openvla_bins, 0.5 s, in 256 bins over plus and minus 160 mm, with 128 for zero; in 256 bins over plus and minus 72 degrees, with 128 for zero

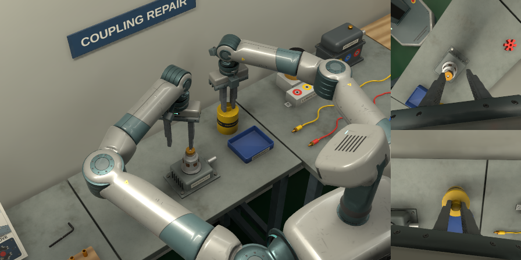R 116 -85 1846, 3 69 73, 89 -35 30, 25. L -47 40 1625, 2 69 72, -99 -8 11, 56. Base. Camera 1394, -3 -69 -72

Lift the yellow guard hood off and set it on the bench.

128 128 129 128 128 128 107 141 133 142 128 132 133 112 128 128 128
